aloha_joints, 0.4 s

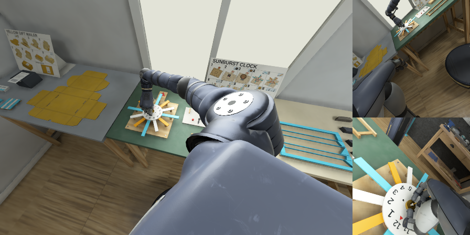R joints 51 37 -50 39 88 -99 -131, 512 -372 47, 0 -1 -100, -57 82 0, 10, tips 18 29 105, 18 64 107, 7 44 72, -10 40 64, -21 39 58. L joints -46 56 51 122 103 -85 -63, 284 400 232, 0 0 -100, -35 94 0, 96, tips 15 29 113, 21 -122 113, 4 -123 115, -12 -123 111, -29 -118 91. Torso joints 788. Base. Head -54 55. Camera 93 -57 699, 34 -46 -82, -81 -59 0
[-0.795, 0.977, 0.887, 2.133, 1.806, -1.489, -1.098, 1.00, 0.015, 0.029, 0.113, 0.021, -0.122, 0.113, 0.004, -0.123, 0.115, -0.012, -0.123, 0.111, -0.029, -0.118, 0.091, 0.882, 0.639, -0.876, 0.686, 1.537, -1.724, -2.278, 0.10, 0.018, 0.029, 0.105, 0.018, 0.064, 0.107, 0.007, 0.044, 0.072, -0.010, 0.040, 0.064, -0.021, 0.039, 0.058, 0.788, 0.000, 0.000, 0.000, -0.939, 0.960]

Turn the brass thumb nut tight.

[-0.795, 0.978, 0.883, 2.132, 1.804, -1.487, -1.099, 1.00, 0.015, 0.029, 0.113, 0.021, -0.122, 0.113, 0.004, -0.123, 0.114, -0.012, -0.123, 0.111, -0.029, -0.120, 0.090, 0.538, 0.882, -0.653, 1.149, 1.688, -1.197, -1.448, 0.00, 0.018, 0.039, 0.101, 0.020, 0.052, 0.102, 0.007, 0.044, 0.067, -0.010, 0.040, 0.059, -0.021, 0.040, 0.055, 0.789, 0.000, 0.000, 0.000, -0.937, 0.959]
